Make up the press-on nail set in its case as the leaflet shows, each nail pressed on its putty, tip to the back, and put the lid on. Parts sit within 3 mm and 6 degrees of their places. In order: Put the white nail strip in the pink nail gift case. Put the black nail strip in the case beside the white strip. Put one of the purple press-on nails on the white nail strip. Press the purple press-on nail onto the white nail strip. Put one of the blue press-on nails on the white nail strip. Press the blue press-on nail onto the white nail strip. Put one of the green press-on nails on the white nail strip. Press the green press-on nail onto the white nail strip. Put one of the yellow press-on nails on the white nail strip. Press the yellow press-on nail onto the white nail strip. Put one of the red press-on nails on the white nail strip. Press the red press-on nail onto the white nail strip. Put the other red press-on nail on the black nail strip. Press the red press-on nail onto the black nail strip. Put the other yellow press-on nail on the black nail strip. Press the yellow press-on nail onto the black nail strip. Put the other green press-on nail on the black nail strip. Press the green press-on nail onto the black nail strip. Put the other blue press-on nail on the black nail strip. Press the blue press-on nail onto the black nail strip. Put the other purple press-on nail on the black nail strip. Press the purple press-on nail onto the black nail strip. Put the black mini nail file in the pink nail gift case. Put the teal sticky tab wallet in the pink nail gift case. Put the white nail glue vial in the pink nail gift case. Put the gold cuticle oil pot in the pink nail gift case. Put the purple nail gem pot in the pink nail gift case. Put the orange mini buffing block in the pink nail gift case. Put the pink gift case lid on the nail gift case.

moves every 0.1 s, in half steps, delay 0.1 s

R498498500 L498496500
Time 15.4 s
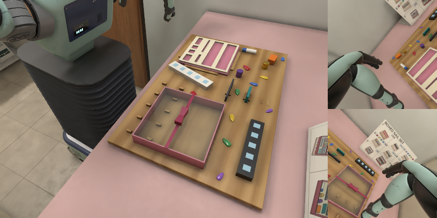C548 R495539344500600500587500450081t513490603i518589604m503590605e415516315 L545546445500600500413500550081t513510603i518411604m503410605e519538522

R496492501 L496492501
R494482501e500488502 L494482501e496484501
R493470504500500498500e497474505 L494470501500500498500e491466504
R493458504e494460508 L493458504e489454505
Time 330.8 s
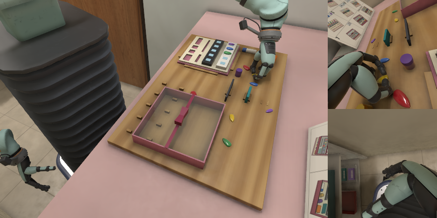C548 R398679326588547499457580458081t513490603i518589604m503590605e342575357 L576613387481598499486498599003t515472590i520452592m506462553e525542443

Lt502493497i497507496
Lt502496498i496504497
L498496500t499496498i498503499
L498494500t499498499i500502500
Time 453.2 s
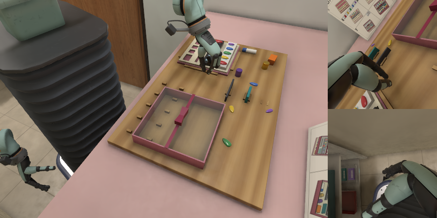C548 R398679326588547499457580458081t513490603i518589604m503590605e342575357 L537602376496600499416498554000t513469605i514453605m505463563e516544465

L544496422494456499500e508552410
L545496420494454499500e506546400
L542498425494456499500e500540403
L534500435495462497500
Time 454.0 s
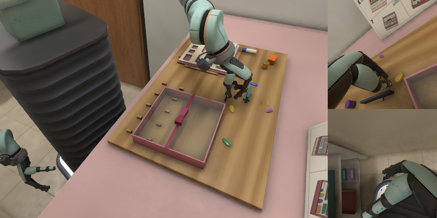C548 R398679326588547499457580458081t513490603i518589604m503590605e342575357 L550604354498600492401499513000t513469605i514452605m505463563e516557435

hold
hold
hold
L498502492
L499508486500502502500
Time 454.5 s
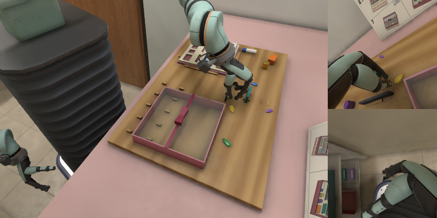C548 R398679326588547499457580458081t513490603i518589604m503590605e342575357 L550604354498600492401500513000t513469605i514452605m505463563e516557434

L498512484500504502500
L499512486499504502500
L499514494
L498514499
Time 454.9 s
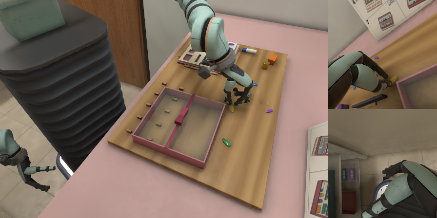C548 R398679326588547499457580458081t513490603i518589604m503590605e342575357 L549608350496600492401498516000t513469605i514452605m505463563e515558432

L498512500
L498508500
hold
hold
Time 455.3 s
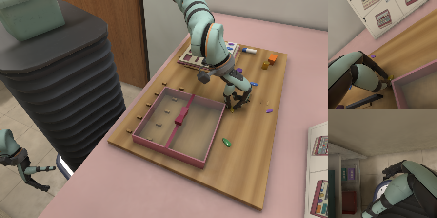C548 R398679326588547499457580458081t513490603i518589604m503590605e342575357 L549610350497600491401498516000t513469605i514452605m505463563e515558431

L500500500
L500502500
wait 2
L495502503500502500500
L491502504500506500500
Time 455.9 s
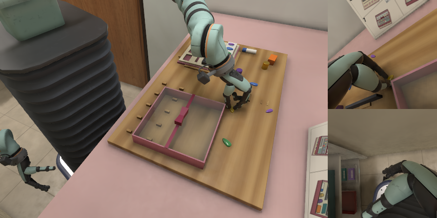C548 R398679326588547499457580458081t513490603i518589604m503590605e342575357 L549610350497600491401498516000t513469605i514452605m505463563e515558432

L487502507502508500500
L484502510500508500500
L482502512500510500500i500501501
L480502513500510500500
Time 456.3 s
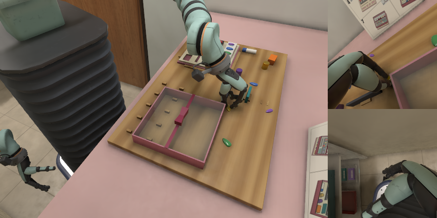C548 R398679326588547499457580458081t513490603i518589604m503590605e342575357 L546610352497600492403499524000t513469605i513451606m505463563e514558435

L476502514500508502500i500502500e500496518
L476502514500506502500e500498516
L478502513e497502515
L478502513500498502500i500501499
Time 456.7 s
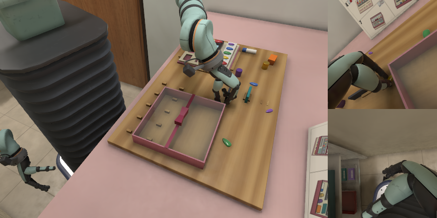C548 R398679326588547499457580458081t513490603i518589604m503590605e342575356 L541610355496600492404499527000t513469605i513452606m505463563e514558439

L478502513500494500500
L481502515500490500500
L481502517502488501500
L483502516502486501500
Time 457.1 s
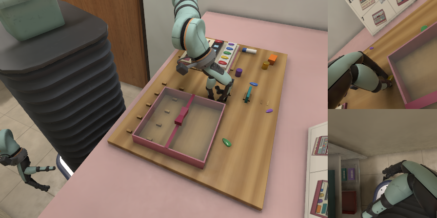C548 R398679326588547499457580458081t513490603i518589604m503590605e342575357 L538610358497600492402499521000t513469605i513452605m505463563e512560441

L486502518500484500500
L486502518500484500500
L486502518500484500500t500499499
L488502517500482500500
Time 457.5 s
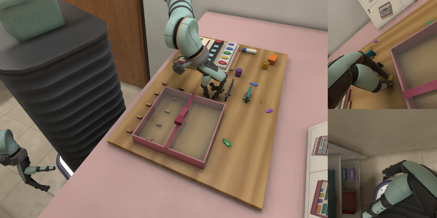C548 R398679326588547499457580458081t513490603i518589604m503590605e342575357 L535610361498600491400499507000t513470604i513453605m505463563e508564442

L488502517502482500500
L488502517502482500500t500498500e485512499
L490502517500480502500t500499500
L490502519500480502500t501495499i501505499m500500499
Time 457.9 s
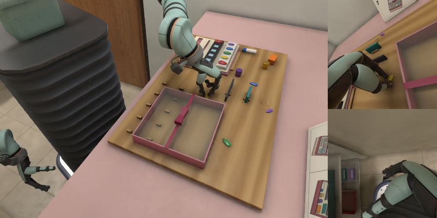C548 R398679326588547499457580458081t513490603i518589604m503590605e342575357 L533610365499600491400499495000t513470604i513453605m505463563e505567442

L490502519500482500500t501494498i501506498m500500497
L490502519500482500500
L492502518502480500500t500494498i501505498m500500497
L492502518502480500500t500496499m500500497
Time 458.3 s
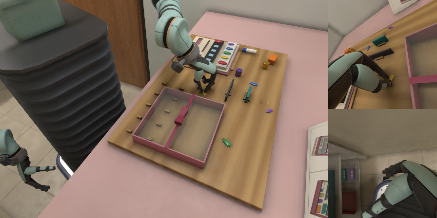C548 R398679326588547499457580458081t513490603i518589604m503590605e342575357 L531610368501600491402499481000t514467604i514456604m505463560e499571442

L494502520500480500500t500496499
L494502520500480502500t500495499i501505499m500500497
L494502520502480501500
L496502519502480500500t500496499i500504499m500500497e478512495
